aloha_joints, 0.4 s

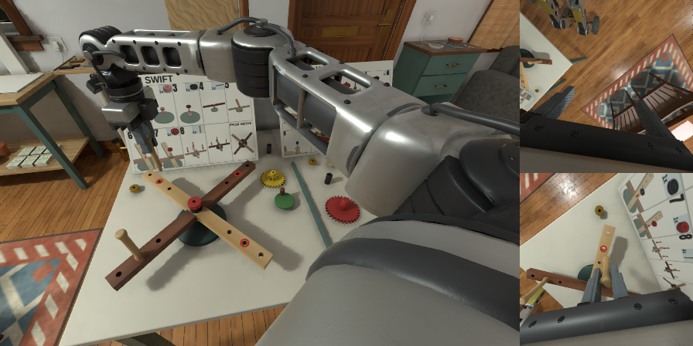R joints 95 19 -97 51 -83 89 -6, 591 -171 190, -1 0 -100, 61 -79 0, 17. L joints -4 143 18 68 140 -114 1, 340 406 546, 0 0 -100, 0 100 0, 110. Torso joints 427. Base. Head -45 44. Camera 98 -58 505, 51 -51 -69, -71 -71 0
[-0.061, 2.502, 0.315, 1.190, 2.442, -1.997, 0.011, 1.00, 1.656, 0.339, -1.696, 0.889, -1.444, 1.556, -0.113, 0.16, 0.427, 0.000, 0.000, 0.000, -0.784, 0.762]

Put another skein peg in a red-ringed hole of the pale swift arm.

[-0.061, 2.502, 0.314, 1.189, 2.442, -1.998, 0.010, 1.00, 1.607, 0.286, -1.705, 0.826, -1.462, 1.507, -0.122, 0.00, 0.427, 0.000, 0.000, 0.000, -0.781, 0.762]
